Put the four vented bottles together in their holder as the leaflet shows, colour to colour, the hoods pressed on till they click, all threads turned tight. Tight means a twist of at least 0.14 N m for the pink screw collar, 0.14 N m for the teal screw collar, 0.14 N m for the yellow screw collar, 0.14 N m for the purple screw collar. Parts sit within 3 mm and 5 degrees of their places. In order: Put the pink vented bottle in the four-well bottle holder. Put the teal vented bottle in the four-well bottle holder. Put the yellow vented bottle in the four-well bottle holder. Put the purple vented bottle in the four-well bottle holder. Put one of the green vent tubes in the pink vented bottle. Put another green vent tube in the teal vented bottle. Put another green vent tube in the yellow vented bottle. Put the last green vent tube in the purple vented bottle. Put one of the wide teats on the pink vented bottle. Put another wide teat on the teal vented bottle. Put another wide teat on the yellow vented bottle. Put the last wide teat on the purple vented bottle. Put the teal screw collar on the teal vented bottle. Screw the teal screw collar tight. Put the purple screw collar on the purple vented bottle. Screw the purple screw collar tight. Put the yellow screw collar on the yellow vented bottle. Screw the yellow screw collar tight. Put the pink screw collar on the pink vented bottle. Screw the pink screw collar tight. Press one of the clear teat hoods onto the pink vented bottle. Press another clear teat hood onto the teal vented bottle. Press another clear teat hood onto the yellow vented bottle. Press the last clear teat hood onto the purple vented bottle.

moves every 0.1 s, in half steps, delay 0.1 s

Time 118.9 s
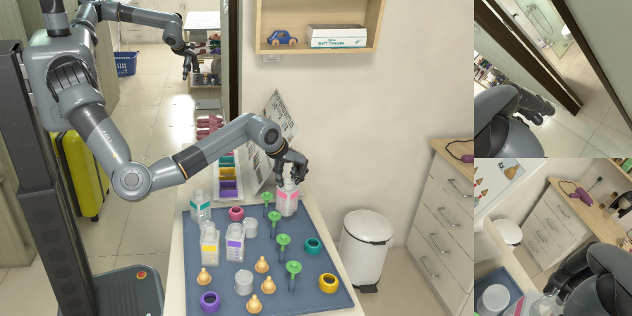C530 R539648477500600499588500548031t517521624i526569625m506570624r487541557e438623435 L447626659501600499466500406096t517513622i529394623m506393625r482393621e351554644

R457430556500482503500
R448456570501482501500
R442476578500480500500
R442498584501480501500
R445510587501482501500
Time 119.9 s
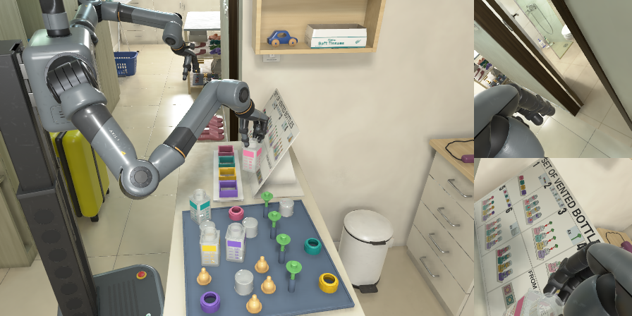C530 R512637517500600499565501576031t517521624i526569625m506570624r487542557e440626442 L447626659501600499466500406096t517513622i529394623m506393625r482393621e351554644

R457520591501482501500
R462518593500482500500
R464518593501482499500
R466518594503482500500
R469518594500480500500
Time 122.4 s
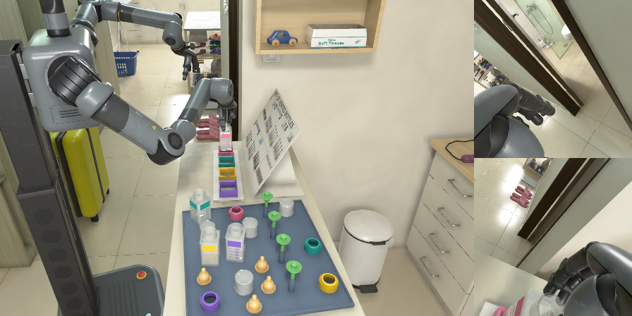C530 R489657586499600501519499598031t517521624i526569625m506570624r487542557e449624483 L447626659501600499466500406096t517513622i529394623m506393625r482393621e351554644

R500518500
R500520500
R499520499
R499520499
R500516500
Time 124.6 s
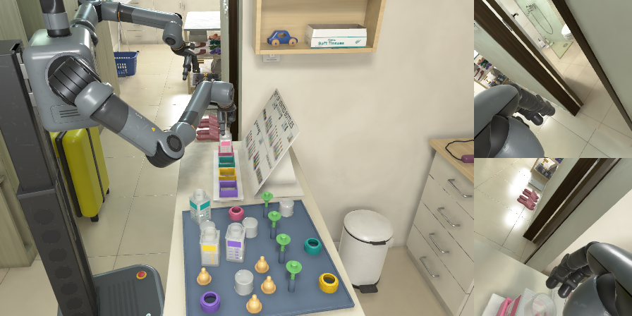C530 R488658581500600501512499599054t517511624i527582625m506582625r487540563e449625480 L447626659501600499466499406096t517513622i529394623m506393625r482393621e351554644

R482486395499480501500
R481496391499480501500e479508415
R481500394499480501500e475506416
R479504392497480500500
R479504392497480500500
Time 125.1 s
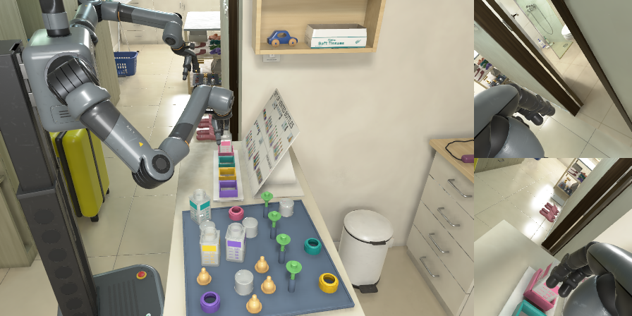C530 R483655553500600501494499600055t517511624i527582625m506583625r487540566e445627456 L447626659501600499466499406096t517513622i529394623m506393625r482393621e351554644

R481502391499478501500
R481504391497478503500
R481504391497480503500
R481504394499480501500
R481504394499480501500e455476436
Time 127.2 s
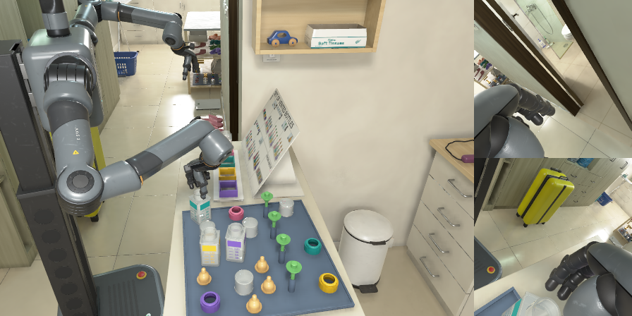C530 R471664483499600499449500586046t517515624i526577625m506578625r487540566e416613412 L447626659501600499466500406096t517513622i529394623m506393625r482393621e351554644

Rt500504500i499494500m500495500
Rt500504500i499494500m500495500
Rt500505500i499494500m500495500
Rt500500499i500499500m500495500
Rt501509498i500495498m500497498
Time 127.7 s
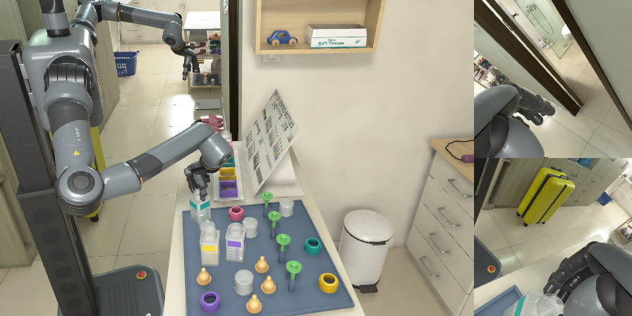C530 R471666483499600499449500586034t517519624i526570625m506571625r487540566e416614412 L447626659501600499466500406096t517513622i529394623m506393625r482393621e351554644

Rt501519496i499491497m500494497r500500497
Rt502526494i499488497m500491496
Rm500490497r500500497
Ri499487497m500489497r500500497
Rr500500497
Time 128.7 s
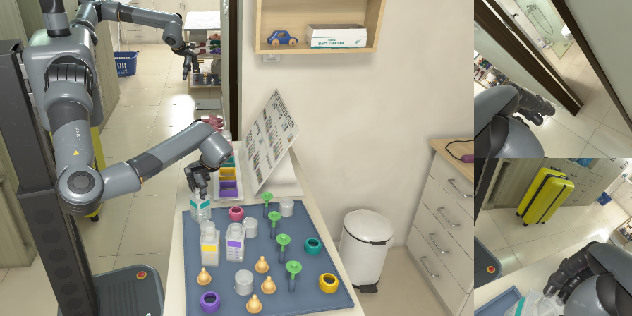C530 R471664483499600499450500586031t516521624i525569625m506569624r487540559e416613412 L447626659501600499466500406096t517513622i529394623m506393625r482393621e351554644

R493468568500516500500r500501499
R493474585500518500500
R495482593500520500500
R501486596501520499500
R505488595501520499500
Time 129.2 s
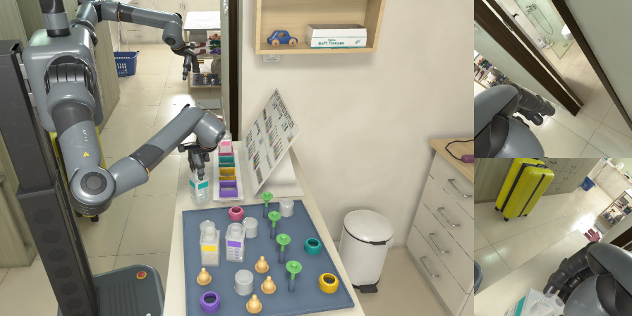C530 R469657502499600499464501593031t516521624i525569625m506569624r487542557e422617417 L447626659501600499466500406096t517513622i529394623m506393625r482393621e351554644

R511490595501522499500
R515490596501522499500e538534563
R521492594503520500500
R527492594503522500500
R529492591500522500500
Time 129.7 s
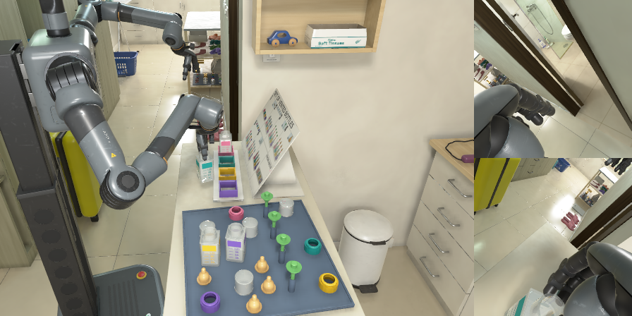C530 R472655528499600499483501599031t516521624i525568625m506569624r487542557e433625433 L447626659501600499466500406096t517513622i529394623m506393625r482393621e351554644

R535492591500520500500
R541494588501520499500
R545498584500522497500t504524494r500501499
R545502576500520497500
R540504564501516499500
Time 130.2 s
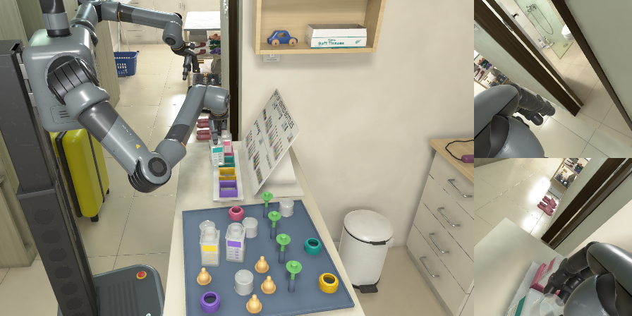C530 R482653553499600498504502600031t516521624i525569625m506569624r487542557e444627454 L447626659501600499466500406096t517513622i529394623m506393625r482393621e351554644

R530508546501512499500
R521512527501510499500
R510510510
R503504500
hold
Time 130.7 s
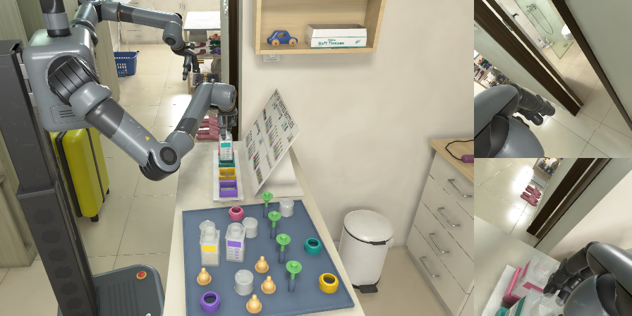C530 R489655564499600499514501599031t517521624i525569625m506569624r486543556e448626465 L447626659501600499466500406096t517513622i529394623m506393625r482393621e351554644

hold
R503504500501498501500
R504510499501496501500
R504512499
R501512499
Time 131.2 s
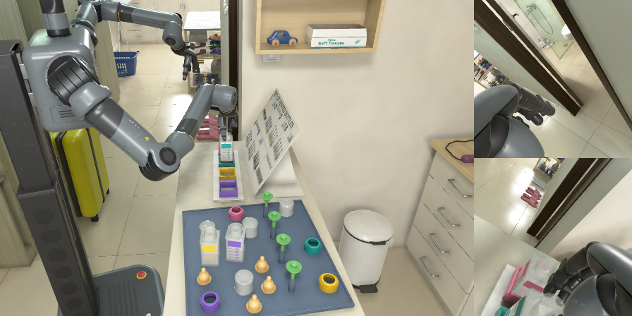C530 R490656564499600500513501599031t517521624i525569625m506569624r486543556e448626464 L447626659501600499466500406096t517513622i529394623m506393625r482393621e351554644

R500512500
R497514500
R497518500t502524494m500490497
R500520500
R500520500
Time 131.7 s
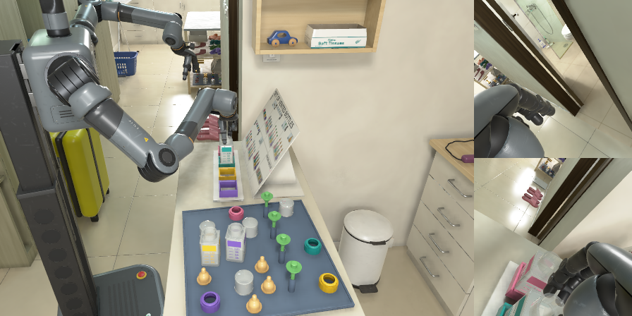C530 R490661564498600500512501599031t517521624i525569625m506569624r486543556e447627464 L447626659501600499466500406096t517513622i529394623m506393625r482393621e351554644

R500520500
R501518499
R500512500
R500506500
R499504499
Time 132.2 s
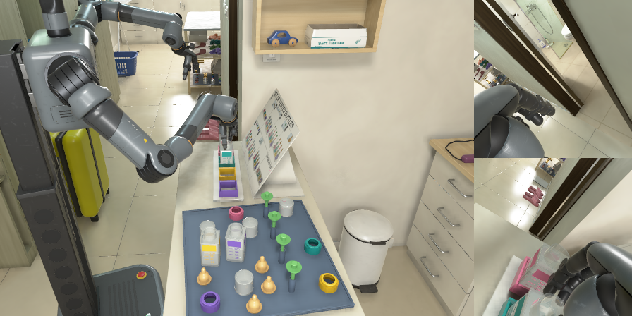C530 R490666564498600500512501599031t517521624i525569625m506569624r486543556e446628464 L447626659501600499466500406096t517513622i529394623m506393625r482393621e351554644

hold
R501504499
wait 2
R500502500t501518496i499490498m500492498
R500500500t500506499i500497499m500497499
Rt500499500i500501500m500501500
Rt500499500i500501500m500501500
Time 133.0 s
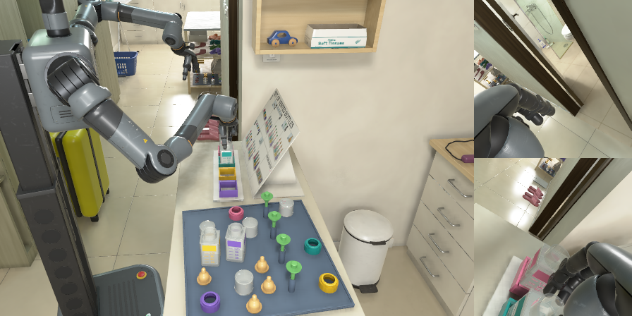C530 R490666564499600500512501599033t517520624i526569625m506570625r486543556e446628464 L447626659501600499466500406096t517513622i529394623m506393625r482393621e351554644

Rt500499500i500502500m500502500
R500498500t500498500i500502500m500502500
R500482500t500495500i501507500m500506500r500499502
R500464494t500490500i501511500m500511500r500499505
R498458466t500494500r500499505
R496460435r500499505
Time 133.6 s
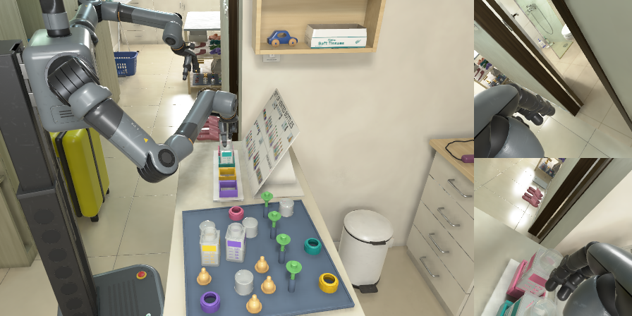C530 R490660563499600500512501599051t517512624i527579625m506580625r487542560e446627464 L447626659501600499466499406096t517513622i529394623m506393625r482393621e351554644

R493472409500500500500r500499505
R492486397r500499505e465502423
R492496394
R493498395499502501500
R492500394
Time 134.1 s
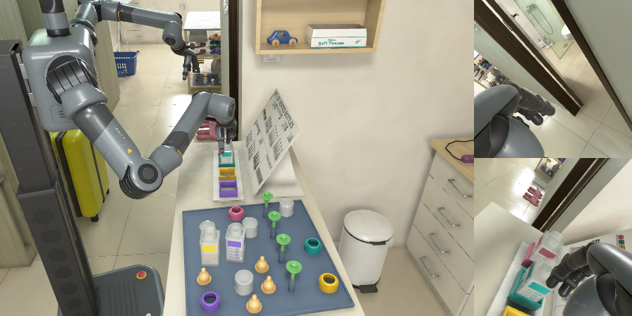C530 R489655537499600500513500599055t517511624i527582625m506583625r487540566e440627445 L447625659501600499466500406096t517513622i529394623m506393625r482393621e351554644

R492502394
R492504394
R492502394
R493502392
R493502392e442478448
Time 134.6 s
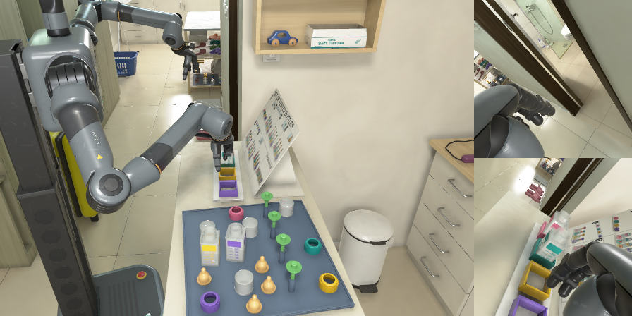C530 R487655508499600500513500599055t517511624i527582625m506583625r487540567e426622424 L447626659501600499466499406096t517513622i529394623m506393625r482393621e351554644

R493502395499502501500
R493504395
R492502394
R493502392
R495504394
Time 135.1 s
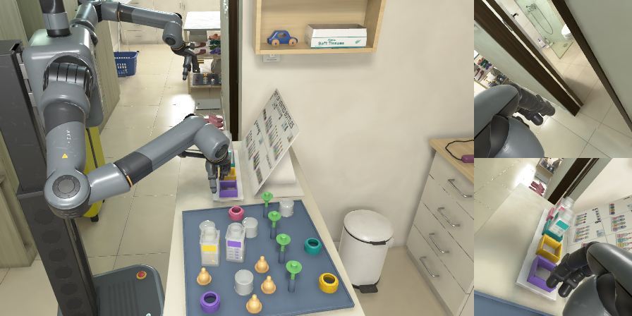C530 R485655479499600500514500599055t517511624i527582625m506583625r487540567e410615411 L447626659501600499466499406096t517513622i529394623m506393625r482393621e351554644

R493504392
R493504392497502500500
R493506395
R493508404
R494512416
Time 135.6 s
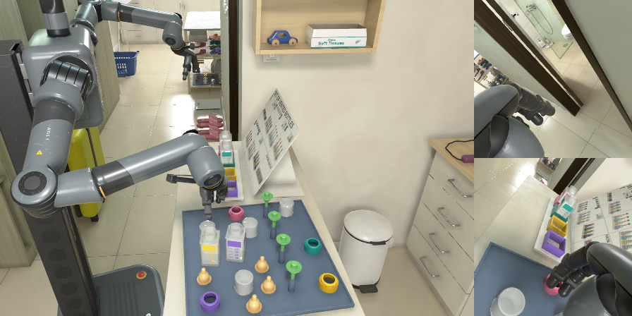C530 R483656450499600500515500599055t517511624i527582625m506583625r487540567e398610406 L447626659501600499466499406096t517513622i529394623m506393625r482393621e351554644

R497516442
R499516465
R499510484
R499504496
hold
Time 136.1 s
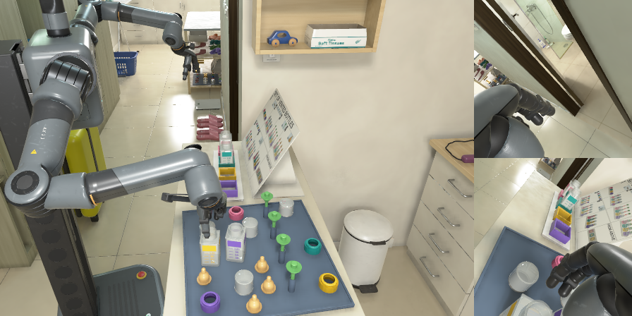C530 R483660438499600500515500599055t517511624i527582625m506583625r487540567e395610406 L447626659501600499466500406096t517513622i529394623m506393625r482393621e351554644

hold
R499512501t500505500i500495500m500495500
R497524500
R497526500t500505500i500495500m500495500
R499524501t500504500i499495500m500495500
R500514500t500504500i499494500m500495500
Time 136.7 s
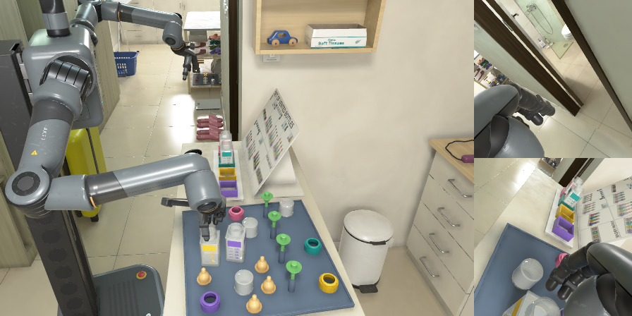C530 R482664438499600499515501599046t517515624i526577625m506578625r487540567e395611406 L447626659501600499466500406096t517513622i529394623m506393625r482393621e351554644

Rt500504500i499494500m500495500
Rt500504500i499494500m500495500
Rt500504500i499494500m500495500
Rt500499500i500499500m500495500
Rt501505499i500496499m500498499
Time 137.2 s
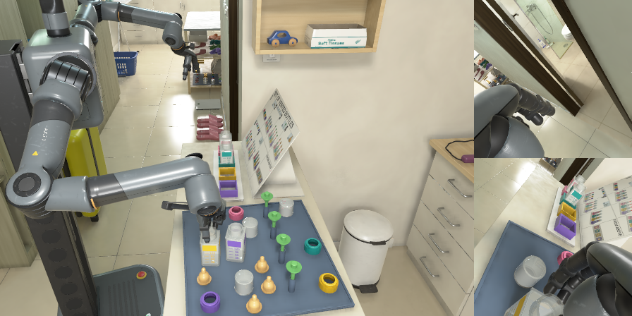C530 R482666438499600499515501599035t517519624i526570625m506571625r487540567e395611407 L447626659501600499466500406096t517513622i529394623m506393625r482393621e351554644

Rt501515497i499493498m500495498r500500498
Rt502524495i499489497m500492497r500500497
Rt502522495r500500497
Rt502522495i499488497m500490497r500500497
Rt502522495r500500497
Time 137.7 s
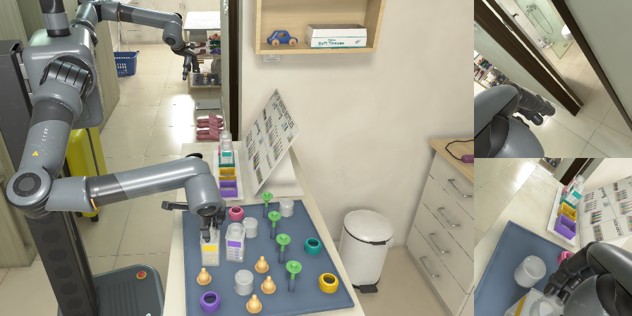C530 R482666438499600499515501599032t516521624i525569625m506569625r487540563e395611407 L447626659501600499466500406096t517513622i529394623m506393625r482393621e351554644

Rt503523494m500489496r500500497
R500496500t503524494i499487497r500500497
R501482501
R500464506r500501497
R500442517500498500500i499487496
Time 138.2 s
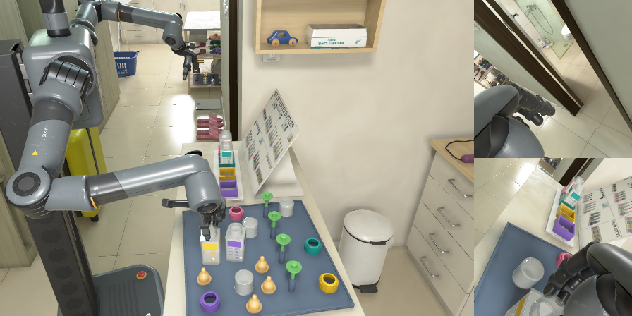C530 R482663438499600499515501599031t516521624i525568625m506569625r487541559e395611407 L447626659501600499466500406096t517513622i529394623m506393625r482393621e351554644

R502430531
R506434558500498500500r500501499
R507448579
R508468592500498500500
R510486599
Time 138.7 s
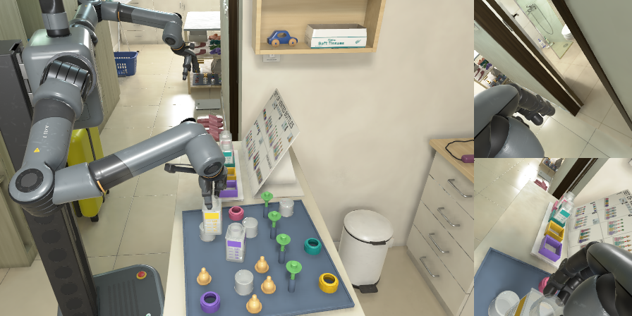C530 R483647453499600499513501599031t516521624i525568625m506569624r487542557e399608405 L447626659501600499466500406096t517513622i529394623m506393625r482393621e351554644

R511496601501496499500
R511502601t504525493r500501500
R509506602503498500500
R508506601
R509506602501498499500
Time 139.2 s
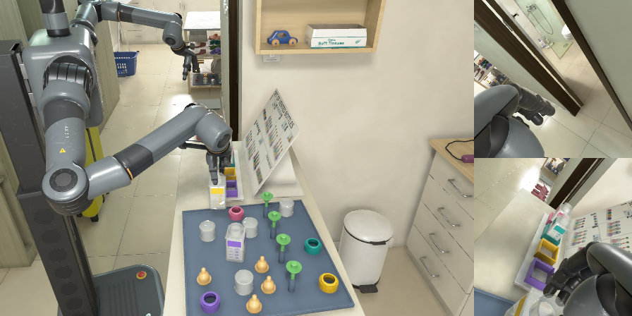C530 R486647481499600499511501599031t517521623i525569625m506569624r486543557e412610408 L447626659501600499466500406096t517513622i529394623m506393625r482393621e351554644

R509506602501496499500
R511506603
R511506601501498499500
R509506602501498499500
R509508602501498499500
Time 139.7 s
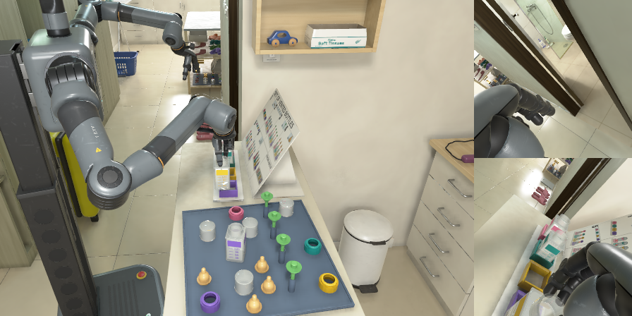C530 R488649509499600499509502600031t517521623i525569625m506569624r486543557e429615419 L447626659501600499466500406096t517513622i529394623m506393625r482393621e351554644

R511508601501498499500
R511510601501498499500
R508512592501498499500
R507516582501498499500
R506518558
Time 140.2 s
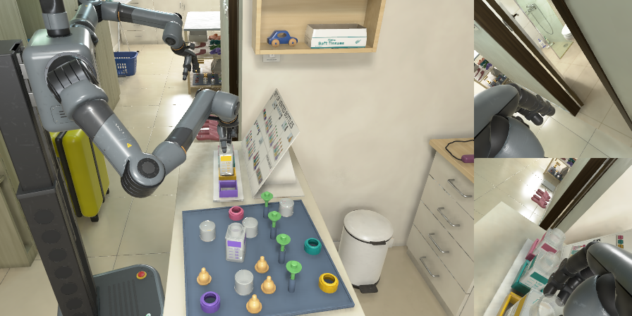C530 R491652535499600498506502600031t517521623i525569625m506569624r486543557e443620437 L447626659501600499466500406096t517513622i529394623m506393625r482393621e351554644

R504518535
R500512514
hold
hold
hold
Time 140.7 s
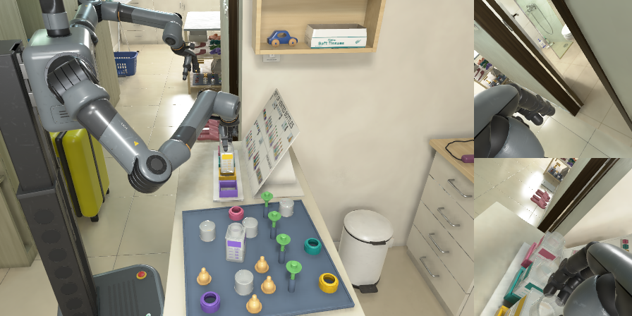C530 R491655542500600499506501600031t517521623i525569625m506569624r486543557e446622444 L447626659501600499466500406096t517513622i529394623m506393625r482393621e351554644

R501504499501500501500t502524494i499486496m500489496
R501510499
R501512499
R501512499
R500512500
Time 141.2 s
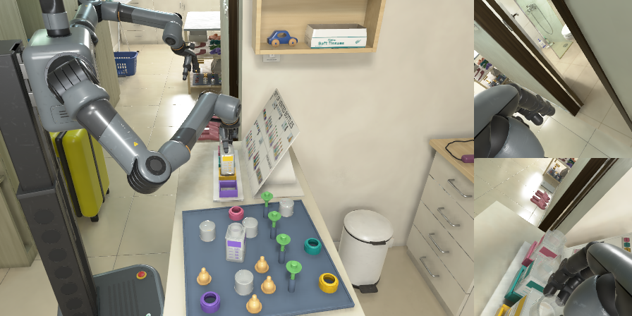C530 R492657542499600499506501600031t516521624i525568625m506569624r486543557e445622444 L447626659501600499466500406096t517513622i529394623m506393625r482393621e351554644

R497514500
R499518499
R500520500
R500520500
R500520500e490512504
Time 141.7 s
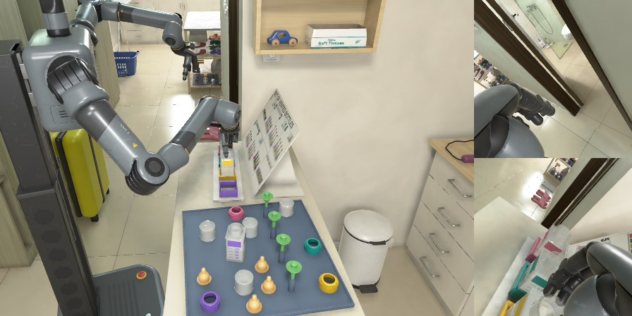C530 R491662542499600499506501600031t516521624i525568625m506569624r486543557e444623444 L447626659501600499466500406096t517513622i529394623m506393625r482393621e351554644

R500516500
R500510500
R500506500
R500504500
hold
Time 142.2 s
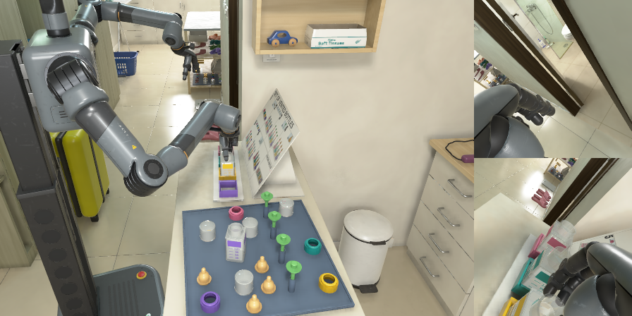C530 R491665542499600499506501600031t516521624i525568625m506569624r486543557e443625445 L447626659501600499466500406096t517513622i529394623m506393625r482393621e351554644

hold
Rt502519496i499490498m500492498
R501500501t501506499i500497499m500497499
Rt500499500i500501500m500501500
Rt500499500i500501500m500501500
Rt500499500i500502500m500502500
R500498500t500498500i500502500m500502500
R500482500500502500500t500495500i501507500m500506500r500499501
R500464494500504500500t500491500i501511500m500511500r500499505
R502458468500506500500t500494500i501510500r500499505
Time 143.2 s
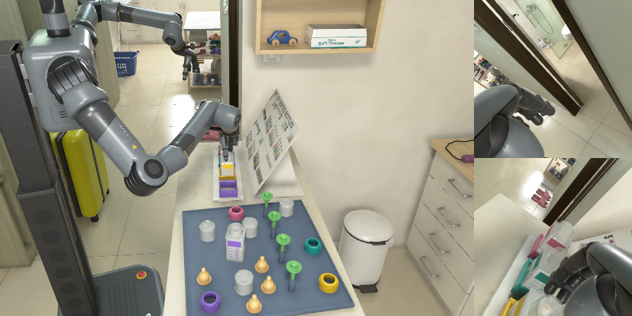C530 R491664542499600499507501600040t516516624i526573625m506573625r486543557e443625445 L447626659501600499466500406096t517513622i529394623m506393625r482393621e351554644

R504462438500508500500r500499505
R506474414500508500500i500502500r500499505
R507486401500508500500r500499504
R509494397500510500500t500501500r500499503
R509498397499510501500
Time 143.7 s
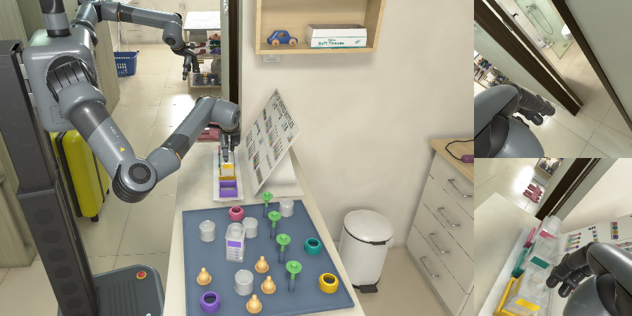C530 R493655524500600500514500599056t516510624i527583625m506583625r487541565e438621432 L447626659501600499466499406096t517513622i529394623m506393625r482393621e351554644

R508502398499510501500
R508502398500510500500
R508502398500510500500
R508502395499510501500
R508504395499510501500e455480468
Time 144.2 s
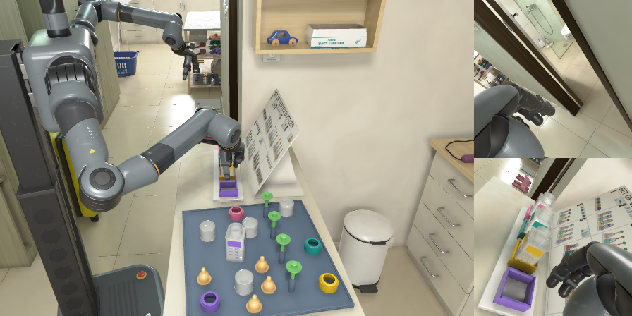C530 R495655496500600500524500597055t516511624i527583625m506583625r487540566e424614415 L447626659501600499466499406096t517513622i529394623m506393625r482393621e351554644

R509504400499508501500e457484475
R509504397499510501500e459484478
R508502398499510501500
R508504398499510501500
R509506400499510499500
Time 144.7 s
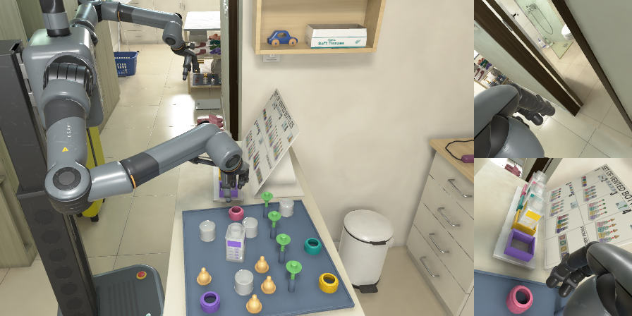C530 R498656467499600500533500595055t516511624i527583625m506583625r487540566e412609408 L447626659501600499466499406096t517513622i529394623m506393625r482393621e351554644

R507510407499508499500
R507512421499508501500
R507514444499506501500
R502516465
R500512483
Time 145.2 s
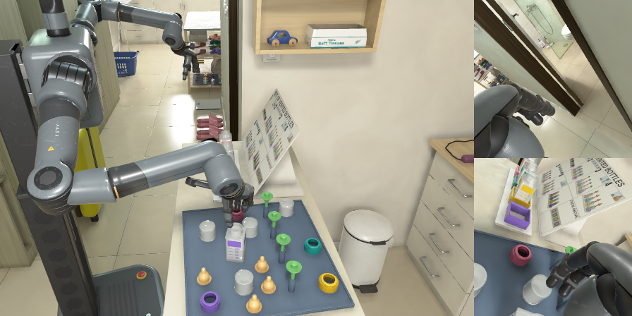C530 R500658445499600500540500592055t516511624i527583625m506583625r487540566e407607406 L447626659501600499466500406096t517513622i529394623m506393625r482393621e351554644

R501504496500502500500
R500500500
hold
R499502501t500503500i500498500m500497500
R500512500t500505500i500496500m500495500
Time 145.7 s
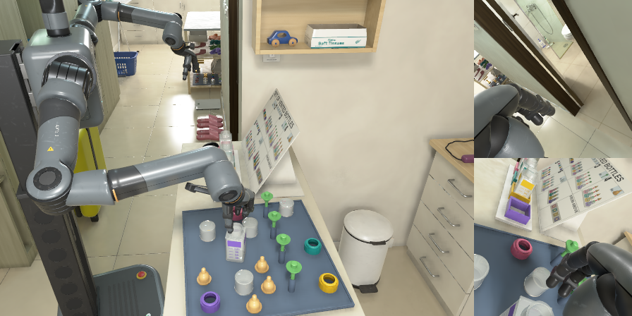C530 R500660442499600500541500591055t516511624i527583625m506583625r487540566e406608406 L447626659501600499466500406096t517513622i529394623m506393625r482393621e351554644

R500524500i500495500m500495500
R500526500t500504500i500495500m500495500
R500522500t500504500i499495500m500495500
R500514500t500504500i499494500m500495500
Rt500504500i499494500m500495500
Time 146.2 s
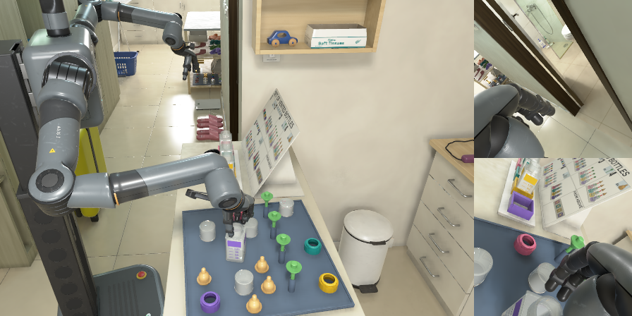C530 R500665442499600500541500591042t516517624i526576625m506575625r487540566e406609407 L447626659501600499466500406096t517513622i529394623m506393625r482393621e351554644

Rt500504500i499494500m500495500
Rt500501500i499494500m500495500
Rt501505499i500497499m500498499
Rt501515497i500494498m500495498r500500498
Rt502524494i499491497m500492496r500500497
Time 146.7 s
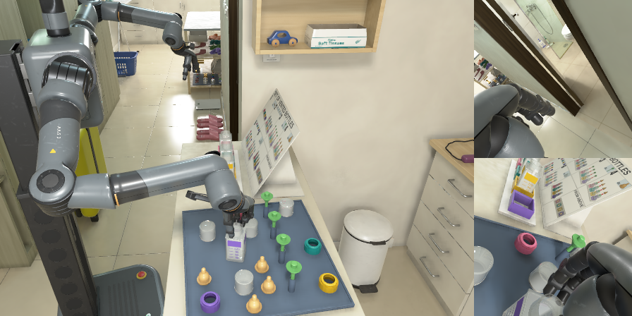C530 R500666442499600500541500591034t516518624i526569625m506570625r487540566e406610407 L447626659501600499466500406096t517513622i529394623m506393625r482393621e351554644

Rt502524494i499489497m500490496r500500497
Rt502524494i499487497m500488496r500500497
Rr500500497
Rr500500497
Rt503524494r500500497
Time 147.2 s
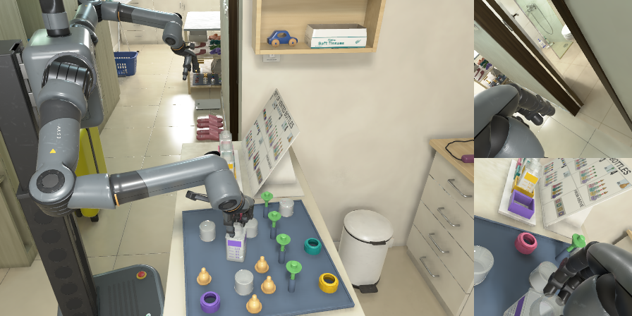C530 R500666442499600500541500591031t516521623i526569625m506570624r487540562e406610407 L447626659501600499466500406096t517513622i529394623m506393625r482393621e351554644

R499496501
R499482501500498500500r500501498
R500464503
R498446516499496501500
R497432531499494501500r500501499
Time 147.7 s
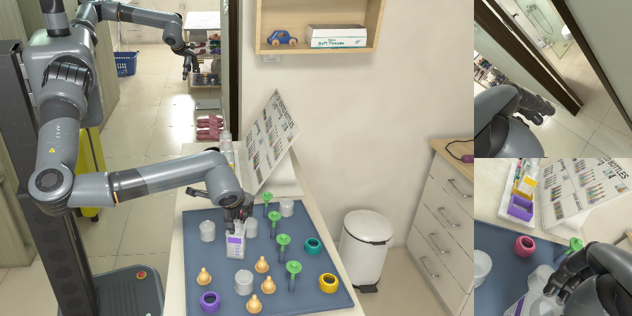C530 R500662443499600500540500592031t516521623i526569625m506569624r487541558e406608406 L447626659501600499466500406096t517513622i529394623m506393625r482393621e351554644

R493436554500494500500
R493450576500492500500
R493470588500492500500
R493484593500494500500
R491496595500494500500
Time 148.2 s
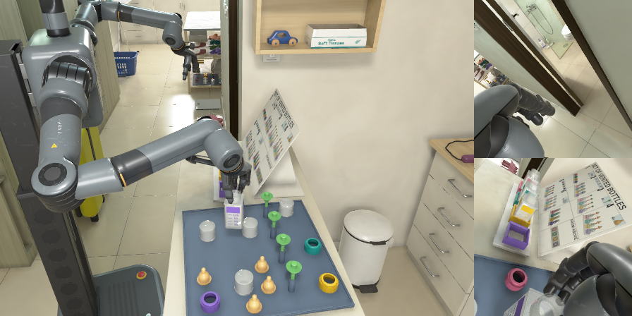C530 R498648459499600499534501594031t516521623i526569625m506569624r487542557e411605405 L447626659501600499466500406096t517513622i529394623m506393625r482393621e351554644

R490502596501492499500
R491506597503492500500
R491508597503494500500
R493508596501494499500
R490508596500492500500
